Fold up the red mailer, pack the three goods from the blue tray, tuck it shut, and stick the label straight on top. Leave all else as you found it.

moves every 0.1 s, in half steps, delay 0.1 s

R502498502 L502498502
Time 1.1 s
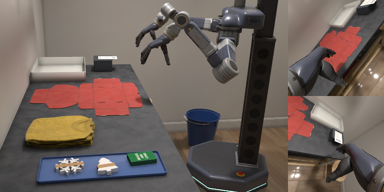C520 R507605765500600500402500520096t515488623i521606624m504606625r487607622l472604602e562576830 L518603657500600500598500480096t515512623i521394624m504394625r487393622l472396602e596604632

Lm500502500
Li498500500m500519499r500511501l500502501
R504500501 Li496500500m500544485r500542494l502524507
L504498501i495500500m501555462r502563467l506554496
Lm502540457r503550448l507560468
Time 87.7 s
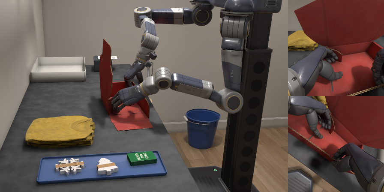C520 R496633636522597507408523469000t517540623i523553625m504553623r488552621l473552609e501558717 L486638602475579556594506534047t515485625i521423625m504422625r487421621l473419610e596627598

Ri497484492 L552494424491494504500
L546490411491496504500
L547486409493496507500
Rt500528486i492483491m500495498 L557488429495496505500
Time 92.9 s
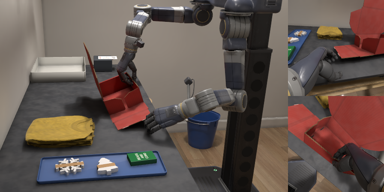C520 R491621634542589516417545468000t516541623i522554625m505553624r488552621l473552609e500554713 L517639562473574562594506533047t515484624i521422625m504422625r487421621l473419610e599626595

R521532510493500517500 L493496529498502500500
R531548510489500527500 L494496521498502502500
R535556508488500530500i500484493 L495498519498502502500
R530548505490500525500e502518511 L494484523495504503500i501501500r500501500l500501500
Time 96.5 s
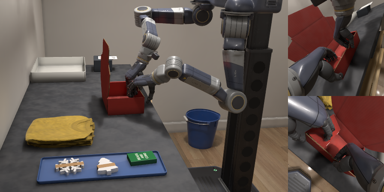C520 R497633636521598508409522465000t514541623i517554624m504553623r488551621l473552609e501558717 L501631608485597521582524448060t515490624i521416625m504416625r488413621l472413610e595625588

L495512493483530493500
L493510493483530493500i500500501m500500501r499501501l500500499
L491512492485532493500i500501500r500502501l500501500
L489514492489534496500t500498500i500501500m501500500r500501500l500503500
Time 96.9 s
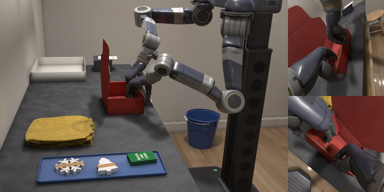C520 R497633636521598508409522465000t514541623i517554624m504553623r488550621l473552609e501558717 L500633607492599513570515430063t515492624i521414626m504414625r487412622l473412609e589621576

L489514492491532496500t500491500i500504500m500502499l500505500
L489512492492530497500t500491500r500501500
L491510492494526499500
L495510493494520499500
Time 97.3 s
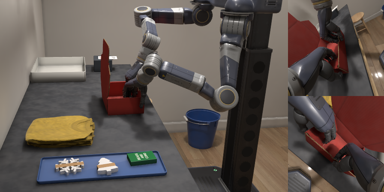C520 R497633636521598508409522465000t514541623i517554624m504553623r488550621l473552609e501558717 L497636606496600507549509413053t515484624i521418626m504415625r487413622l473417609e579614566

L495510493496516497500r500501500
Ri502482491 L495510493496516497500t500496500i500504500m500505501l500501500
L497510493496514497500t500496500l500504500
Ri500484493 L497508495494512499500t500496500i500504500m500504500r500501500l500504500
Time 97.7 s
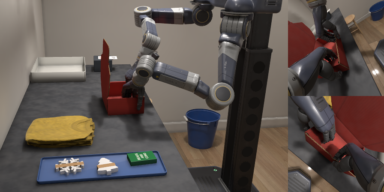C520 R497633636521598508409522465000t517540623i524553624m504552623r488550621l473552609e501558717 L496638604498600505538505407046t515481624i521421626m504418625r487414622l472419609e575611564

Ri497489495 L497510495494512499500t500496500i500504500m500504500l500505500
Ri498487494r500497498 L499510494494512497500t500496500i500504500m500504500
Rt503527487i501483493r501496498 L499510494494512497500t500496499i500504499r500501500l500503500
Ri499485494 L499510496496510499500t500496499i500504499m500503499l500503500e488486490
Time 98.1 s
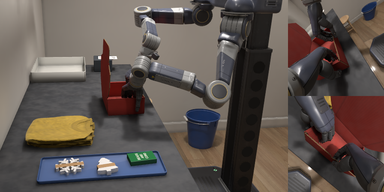C520 R497633636521598508409522465000t516541623i522554625m504552623r488550621l473552609e501558717 L496640603500600501529501404038t515476624i521424625m504422625r487415622l472424609e572609562

R504510501i498487495r501497499 L499510496498508500500i500504500m500503500l500503500
L501508494498506500500t500497500r500501500
L501506496500504500500i500504500m500502500l500502500
L501504496500504500500t500497500m500503500l500502500
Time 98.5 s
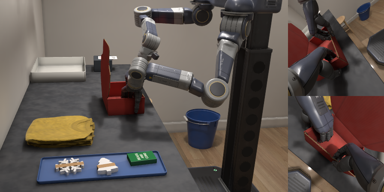C520 R497633636521598508409522465000t517540623i522554625m504552623r488550621l473552609e501557717 L495641602500600500524500403032t516473623i521427625m504425625r487416622l472427609e571607561

L501502494502502500500t500496499i500505499r500501500l500503500
Rt501527487i498486494 L501502494t500495499i500505499m500503500
L503500494t500495499i500506499m500503499r500501500l500502500
Lt500495499i500507499m500504499r500502500
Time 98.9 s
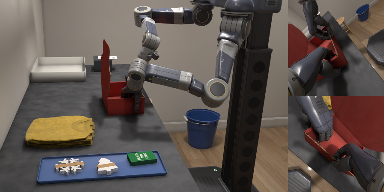C520 R497633636521598508409522465000t517540623i523554625m504552623r488549621l473552609e501558717 L495642602500600501523501403028t516470623i521428625m504427625r487417622l472430609e571607561

L501500496500500502500t500494499i500508499
Lt501493498i500509498m500505499r500502500l500501500
L501500496502500500500t501491498i499510498m500505499r500502500
L500500498504500501500t501490497i499510498m500505499r500502500l500501500
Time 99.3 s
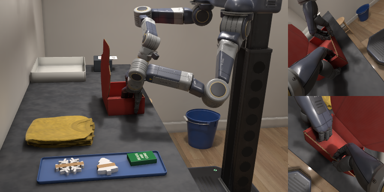C520 R497633636521598508409522465000t517540623i523554625m504552623r488549621l473552609e501558717 L496642601499600502522502403025t516468623i521429625m504428625r487419622l472431609e571608561

L500500498506500501500t501489497i499510498m500505499r500503500
L500500498508498501500t501488497i500511498m500506499l500501500
L502498498508498501500t501487496i500512498r500503500
L502498498508500503500t501486495i500513497m500507498r500503499l500501500
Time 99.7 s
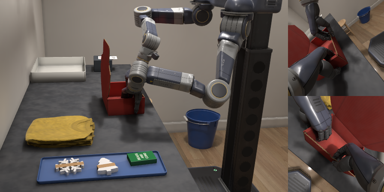C520 R497633636521598508409522465000t517540623i523554625m504552623r488549621l473552609e501558717 L496642601499600507523508403024t516468623i521429625m504429625r487422622l472432609e573609562

L500498498509500504500t501484495i499514497m500508498r500503499l500502500
L500498498510500502500t501483495r500503500
L500498498510500502500t502482494i499515496
L500498498510500502500t502480493i500516496m501509497r500502500l501502500
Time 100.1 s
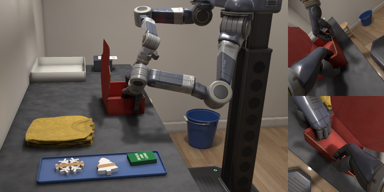C520 R497633636521598508409522465000t517540623i523554625m504552623r488549621l473552609e501558717 L496641601497599513523514404022t516467623i521430626m504430626r487426621l472433609e574609562

L502498500510500502500t502480492r500503500
L502498500509500504500t502478491i500516495r500503500
L502498502509500504500t502477491m500507498r500503500l500502500
L502498502510500502500t502477491i499514495r500503499l500502500
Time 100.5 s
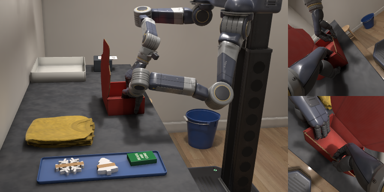C520 R497633636521597508409522465000t517540623i523554625m504552623r488549621l473552609e501557717 L496642600495598521522522405015t516465622i522435625m504434624r487429621l473434609e575611564

L501496504510500502500t502476490i499514495m500506498r500503499l500503499
L501496504512500502500t502476489i499514495m500506498r500503500l500503499
L501496506512500502500t503475489i499514496
Rt500527486i497485493m500496498 L501496506509500504500t503474489i499513496r500502500
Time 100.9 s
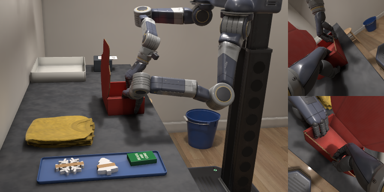C520 R497633636521597508409522465000t517540623i523554625m504552623r488549621l473552609e501557717 L496642600494596528522529407010t516463622i521439624m504438624r487433621l472435609e576612564

L501496506508500501500t503473488r500503500
L501496506506500501500t504472486i500513495m500504499l500503500
Lr500503500
Lr500503499
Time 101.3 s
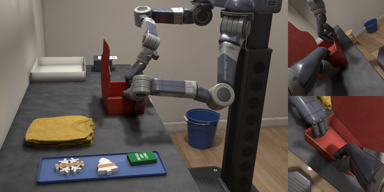C520 R497633636521598508409522465000t516540623i522554625m504552623r488549621l473552609e501557717 L496641600493595530521531407009t516463622i521440624m504438624r488435621l472435609e576612565

Lr500503499
hold
Lm500503499
L501496508l501504500
L501496508500498500500
L500496510496498497500
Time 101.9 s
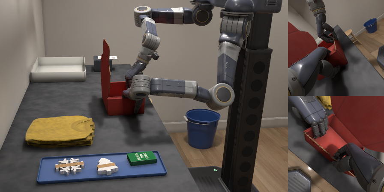C520 R497633636521597508409522465000t516540623i522554625m504552623r488549621l473552609e501557717 L496641600493596529521529407009t516463622i522440624m504439624r487438620l472436609e576612565

L500496510492498497500
L500496510488498498500l500504499
L500496512484500497500t503473487
L500496512485500495500t503470486i499514495m500505499
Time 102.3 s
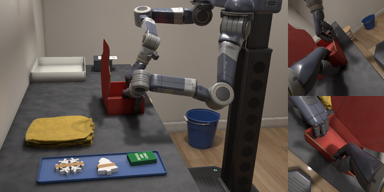C520 R497633636521597508409522465000t516540623i522554625m504552623r488549621l473552609e501557717 L496641600495598521522521405007t516462622i522441624m504440624r487438620l472438609e575611564

L500496510485500495500r500501500
L500496510491500496500
L501496508500500500500i498513495l501502500
L503496509506500501500r500501500
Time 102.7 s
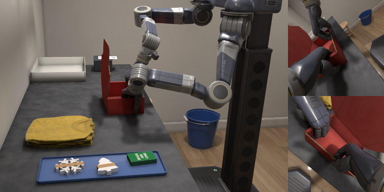C520 R497633636521597508409522465000t516540623i522554625m504552623r488549621l473552609e501557717 L495641600497599512523512403004t516461622i522442624m504441624r488439620l472439609e573610563

L501496506510500502500
L501496506510500502500t504471485e502500498
L501496506510500502500r500501500
L501496506509500504500l500503499
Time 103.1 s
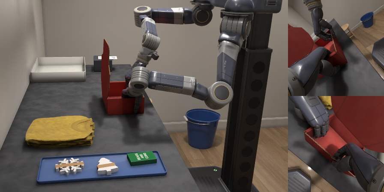C520 R497633636521597508409522465000t516540623i522554625m504552623r488549621l473552609e501557717 L496641600496598518523519404004t515461622i520442624m504441624r487439620l472439609e575610563

L501496506509500504500r500502500
L501496506510500502500
Ri498484493m501497499 L501496506510500502500
L501496506510500502500r501502499
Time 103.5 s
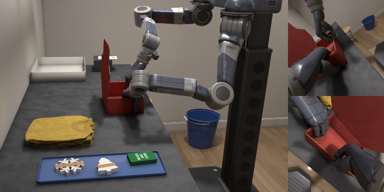C520 R497633636521597508409522465000t516540623i523554625m504552623r488549621l473552609e501557717 L496641600495597524522524405004t515461623i520443624m504441624r487440621l472438609e575611564

L501496506512498502500
Ri495486493 Ll501503500
L501496506508498501500i500511495r500501500
L501496506508498501500
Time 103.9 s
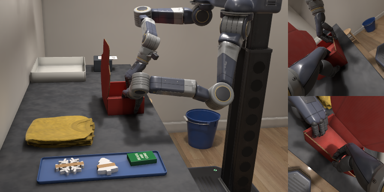C520 R497634636521598508409522465000t515540623i520554624m505552623r488549621l473552609e501558717 L496641600494596527520528406004t515462623i520443624m504442624r488441620l472438609e575611564

Ri499483492m500496498 Lm501502499
hold
Lm500502499r500502500
Ri497485493
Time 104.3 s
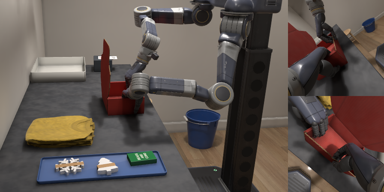C520 R497634636521598508409522465000t516540623i524553624m505552623r488549621l473552609e501557717 L496641600494596527520528406005t515462623i520443624m504442624r488441621l472438609e575611564

hold
L501496506504496501500r500502499
L499496506500496500500r500503499l500504499
L499498508496496499500
L499498508494496499500
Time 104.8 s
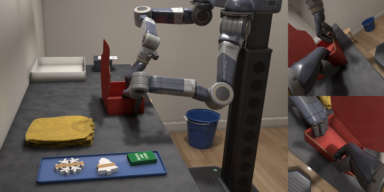C520 R497634636521598508409522465000t516540623i523554624m505552623r488549621l473552609e501557717 L496641600495597525521525405004t515461623i520443624m504442624r488441621l472439609e575611564

L499498508492496499500
L499498508490498498500
L499498508490498498500
L499500508488498498500
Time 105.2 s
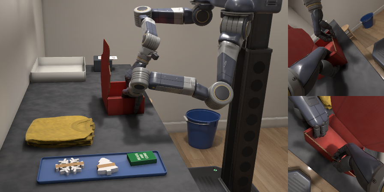C520 R497634636521598508409522465000t516540623i523554624m505552623r488549621l473552609e501558717 L496641600496599516522517404004t515461623i520442624m504441624r488441621l472440609e574610563

Ri497484492 L501500508489500496500
L501500508489500496500i500512496
L499500508489500496500
L501502508486500498500m500502500r500504499
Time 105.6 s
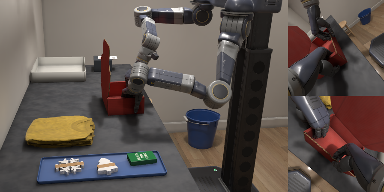C520 R497634636521598508409522465000t516540623i524553624m505552623r488549621l473552609e501558717 L496641600498600507522507403004t516461623i521442624m504441624r488441621l472441608e572609562

L501502506486500498500l500501500
L501502506491500496500
Lt503474488i500510496m500502499
Rt502528486 L501500506t501487495i500505498m500501499r500502499
